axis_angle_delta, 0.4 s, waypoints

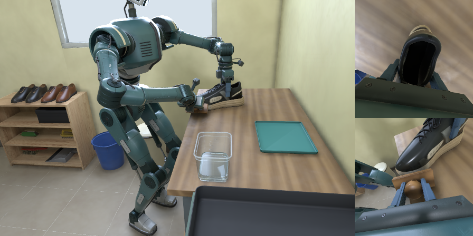R 352 -26 44, -16 78 -60, 98 17 -3, 37. L 439 139 75, -1 1 -100, 60 -80 -1, 70. Base. Camera 853 -1054 517, -46 78 -42, 87 48 -7

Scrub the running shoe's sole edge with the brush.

right position: -0.6 -0.2 0.0; rotation: 0.76 0.56 -0.34 1.0; gripper: 0.0
left position: -0.2 0.9 0.0; rotation: 0.01 -0.08 1.00 6.1; gripper: 6.1
base: 0.0 0.0 0.0
